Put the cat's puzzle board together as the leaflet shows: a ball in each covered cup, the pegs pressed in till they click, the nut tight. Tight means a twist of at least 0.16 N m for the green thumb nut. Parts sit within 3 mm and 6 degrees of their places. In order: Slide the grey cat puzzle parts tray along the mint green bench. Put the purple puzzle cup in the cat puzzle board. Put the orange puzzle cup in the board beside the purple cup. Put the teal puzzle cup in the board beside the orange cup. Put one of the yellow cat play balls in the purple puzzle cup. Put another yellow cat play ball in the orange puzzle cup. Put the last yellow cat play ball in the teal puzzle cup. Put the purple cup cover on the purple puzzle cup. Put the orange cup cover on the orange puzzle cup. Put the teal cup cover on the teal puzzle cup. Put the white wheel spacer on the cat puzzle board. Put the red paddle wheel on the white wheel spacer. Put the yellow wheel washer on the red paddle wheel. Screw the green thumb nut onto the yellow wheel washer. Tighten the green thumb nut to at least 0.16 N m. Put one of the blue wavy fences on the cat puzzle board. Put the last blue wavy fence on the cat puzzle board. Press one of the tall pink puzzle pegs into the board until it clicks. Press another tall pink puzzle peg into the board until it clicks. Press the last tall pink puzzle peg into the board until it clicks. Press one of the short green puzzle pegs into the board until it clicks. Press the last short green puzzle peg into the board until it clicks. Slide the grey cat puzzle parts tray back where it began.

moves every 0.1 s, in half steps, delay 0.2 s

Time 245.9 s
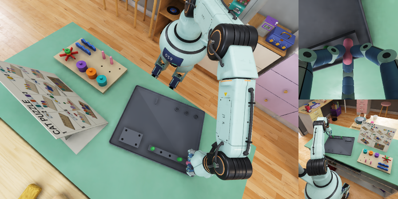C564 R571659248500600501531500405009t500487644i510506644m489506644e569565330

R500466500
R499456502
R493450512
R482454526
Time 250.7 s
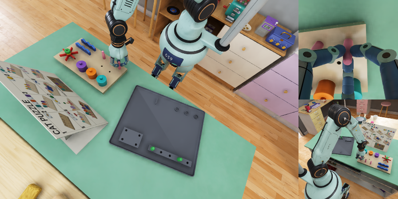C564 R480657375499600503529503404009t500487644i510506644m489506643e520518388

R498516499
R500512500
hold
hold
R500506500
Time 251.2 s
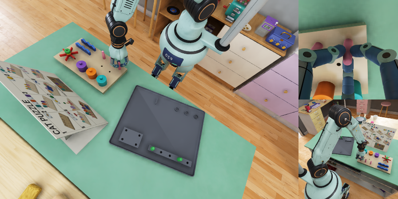C564 R480659375499600503529503404009t500487644i510506644m489506643e519519388

R500500500t500512493i486490491m515492491
R500500500t500504498i495496497m505497497
R500500500t500499500i501500500m499500500
Rt500497500i502502500m497501500
Rt500497500i503502500m498502500
Ri502501500
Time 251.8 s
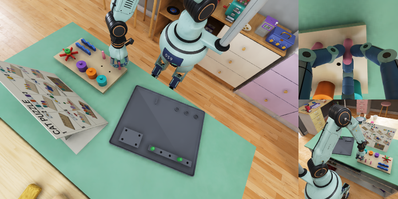C564 R480658375500600503529503404011t500485645i511506644m488506644e520519388

Rm499501500
Rt500498501i503502501m497501501
Rt500497501i504502502m496502502
Rt500496501i505503502m495503502
Rt500497501
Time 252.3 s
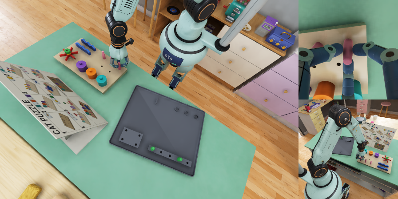C564 R480658375500600503529503404017t500482645i514508644m486508644e520519388

Rt500498501
Rm499501501
R500498500
R500488500t500499500
R500476500
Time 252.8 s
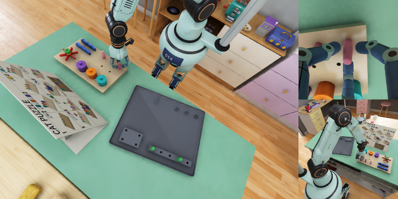C564 R480658375500600503529503404027t500478646i519511646m481511646e520519388

R501462498
R503452495t500501500m501499500
R510460476t500505498i494497498m506496497
R520476451t500502500i499499500m501499500
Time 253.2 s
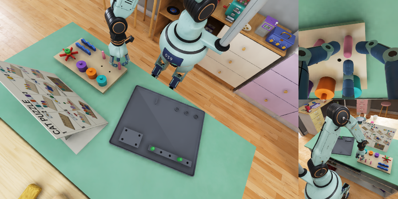C564 R480653374499600503529503404028t500477646i519511646m481511647e523516390

R530486427t500505498i493496497m507496497
R537488412t500498501i502501501m498501501
R540492403498498499500t500499501m498501501
R541494401
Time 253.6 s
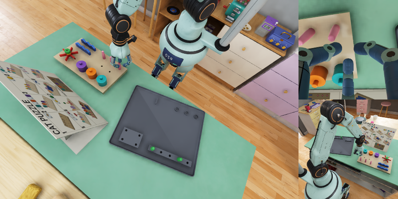C564 R484647365499600503529503404021t500481646i516509645m484509645e529512388

R540496403
R540498403
R541500401497500498500
R540500403
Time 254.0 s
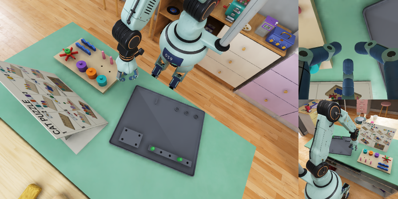C564 R493645344499600503530503405024t500480647i517510646m483510646e534514379

R539500405
R542502404498498499500
R541502401
R541502401
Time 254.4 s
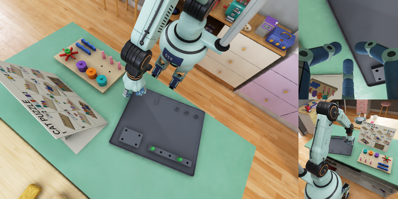C564 R503645323500600502530502405025t500480647i518510646m482510646e537518370

R540504403496500500500
R540506403496498500500
R540506403
R540508403
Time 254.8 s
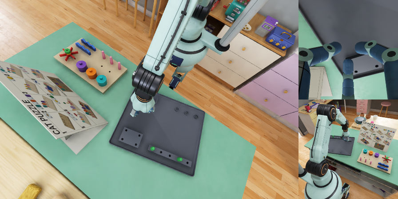C564 R512646301500600502530502405025t500480647i518510646m482510646e541525360

R540512403498500499500
R538514406
R536518414
R531522425
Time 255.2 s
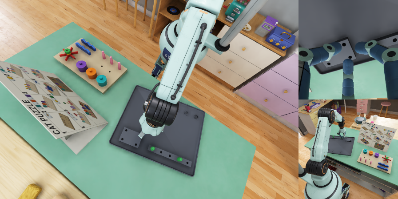C564 R520647283500600501531501405025t500480647i518510646m482510646e544536348

R520524451
R509524477
R502516492
hold
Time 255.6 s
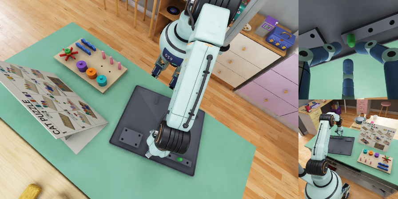C564 R528652265500600501531501405025t500480647i518510646m482510646e547549339

hold
hold
R500518500
R500534500
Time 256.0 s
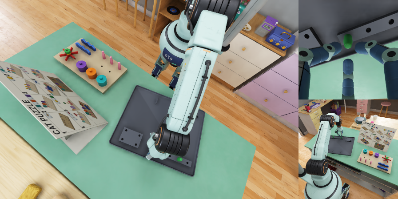C564 R529654263500600501531501405025t500480647i518510646m482510646e547551338

R500538500t500506498i494496497m507496497
R500532500t500502500i498499500m502499500
R500522500t500507497i491495496m509495496
Rt500499501i501501502m499501502
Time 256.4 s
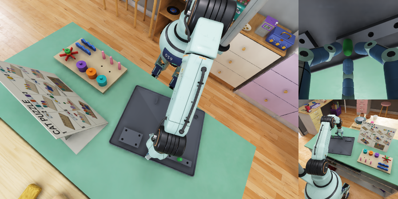C564 R529660264500600501531501405023t500481646i517510646m483509646e547554337

Rt500505498i495497497m506497497
Rt500508497i491495495m510495495
Rt500515492i482490488m518490488
Rt500517490i479488486m520488485
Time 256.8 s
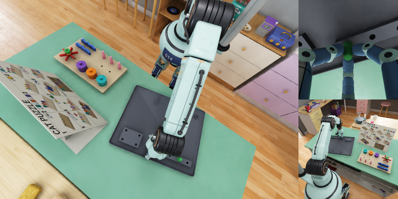C564 R529663264500600501531500405013t500485645i513507645m488507645e547556336

Rm520488486
Rt500516491
hold
hold
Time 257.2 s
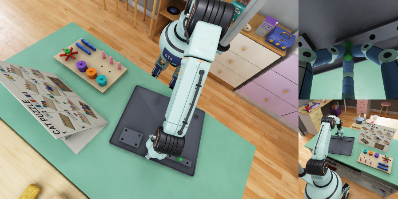C564 R529663264500600501531500405010t500486644i511507644m489506644e547556336

R500490500
R499480502
R497470505
R493464512
R479460534
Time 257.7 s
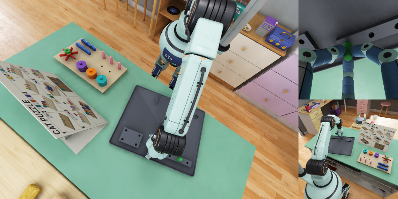C564 R528660264500600501531500405010t500486644i511507644m489506644e547554337

R463460557
R451464576
R447472583
R444478588
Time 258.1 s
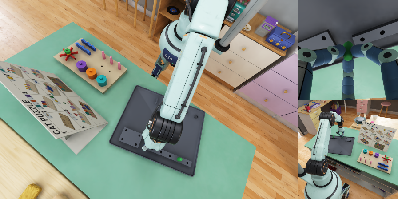C564 R523651273500600500531500405010t500486644i511507644m489506644e545544343

R443482589
R442486591502502501500
R442490591
R443492589
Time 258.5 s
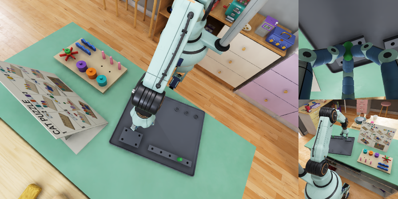C564 R510646292500600500531500405010t500486644i511507644m489506644e540532354

R443492589
R440494590
R442498591502502501500
R442500591
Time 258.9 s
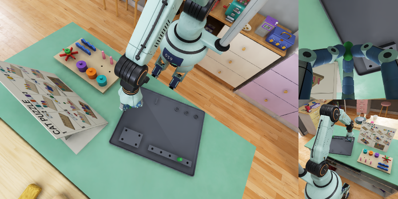C564 R497645311500600500531500405010t500486644i511507644m489506644e535524364

R443500589
R441502588
R443504589503502499500
R440504590
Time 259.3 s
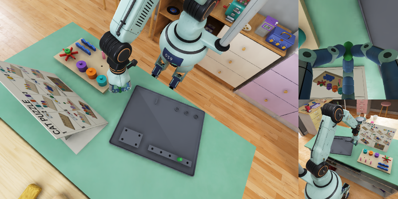C564 R484645331500600500530500405010t500486644i511507644m489506644e530520373

R442506591
R443510589
R443512589502502501500
R444516588
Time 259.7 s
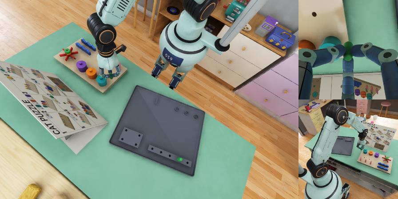C564 R473646348501600500529500404010t500486644i511507644m489506644e523519381

R445522586
R450528578
R459534564
R474534538
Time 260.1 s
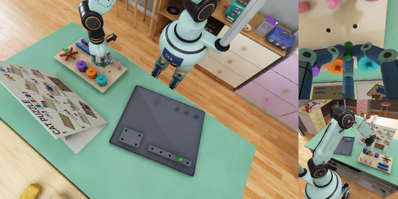C564 R460649367501600500528500404010t500486644i511507644m489506644e515522388

R488530516
R497518505i481488487m520490487
hold
hold
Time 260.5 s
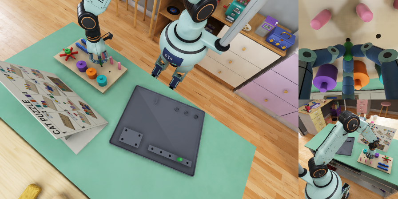C564 R454656377501600500528500404010t500486644i511507644m489506644e509527391

hold
hold
R501504498503500499500
R499508497
R499510497503500499500
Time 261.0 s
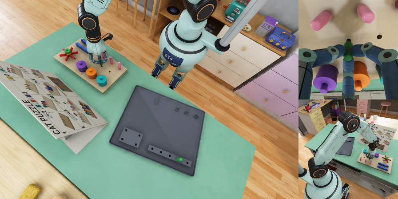C564 R454657377500600501528501404010t500486644i511506644m490506644e508527391

R500510500
R500510500
R500510500
R500512500
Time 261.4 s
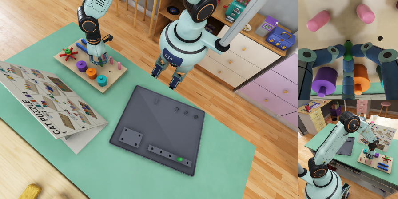C564 R454659376501600503528502404010t500486644i511506644m490506644e507529390

R500514500
R500514500
R500516500
R500518500
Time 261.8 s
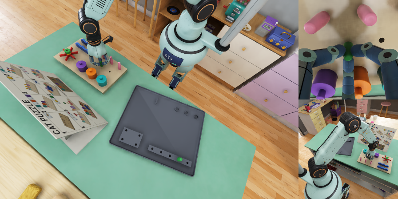C564 R454661376501600503528502404010t500487644i511506644m490506644e506530390

R500520500
hold
hold
R500506500
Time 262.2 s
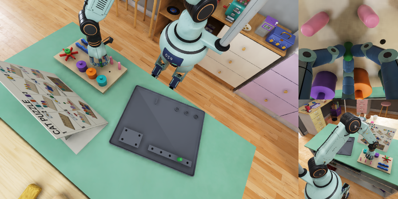C564 R454662377501600503528502404010t500487644i511506644m490506644e506531390

R500500500t500513493i485491491m514492491
R500500500t500504498i495497497m505497497
R500500500t500499500i501500500m499500500
Rt500497500i502501500m498502500
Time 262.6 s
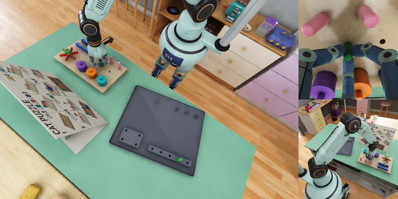C564 R454662377501600503528502404011t500486645i512507644m489507644e506531390

Rt500497500i503501500m498502500
Ri502501500
hold
Rt500498501i502501501m497501501
Rt500497501i503502501m496502501
Rt500496501i504503502m495502502
Rm496502502
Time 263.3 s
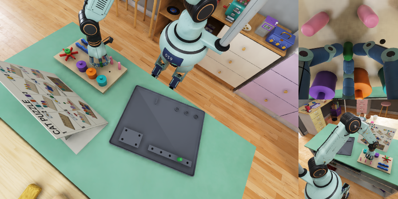C564 R454662377501600503528502404018t500482645i515508644m487509644e506530390

Rt500498501
Rt500498501m498501501
R500498500i501501501
R500488500
R501474498
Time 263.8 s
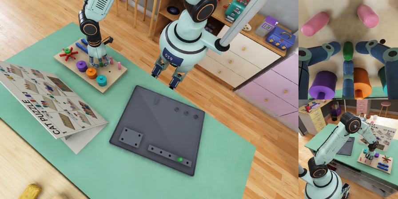C564 R454662377501600503528502404028t500478646i519511646m481511646e506530390

R506464494
R514458485t500501500i499499500m501499500
R531466465t500505498i493496497m506496497
R547478442t500501500i499499500m501499500
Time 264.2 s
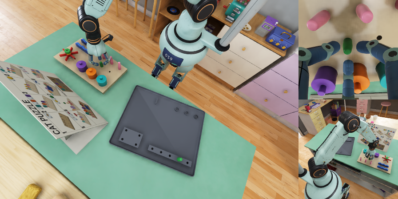C564 R454657376501600503528502404030t500477647i520512647m481511647e509527390

R559486426t500506498i493496497m507496497
R568490420498498499500t500498501i502501501m498501501
R569492418t500499501
R568494420t500498501
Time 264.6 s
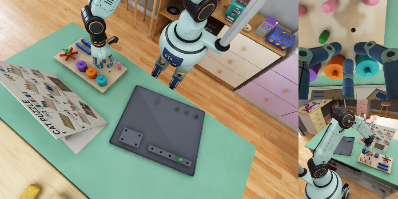C564 R462652367500600503528503404023t500480646i516510646m484509646e516522386

R566494418
R568496420
R570496416
R569496418498498499500
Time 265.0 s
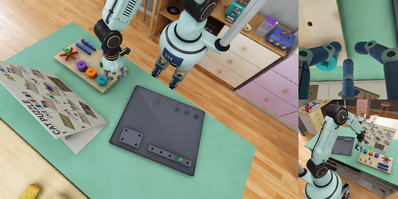C564 R477650349500600503529502404025t500479647i517510646m483510646e525520379

R568496420
R569498418
R567498417
R567500417497498498500
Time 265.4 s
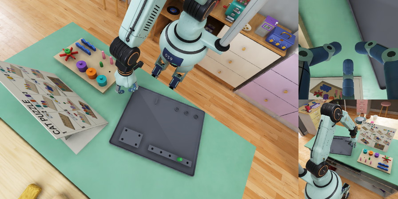C564 R494649329500600503530502405025t500479646i518510646m482510646e532520371

R569500418
R568500420
R568500420
R569500418
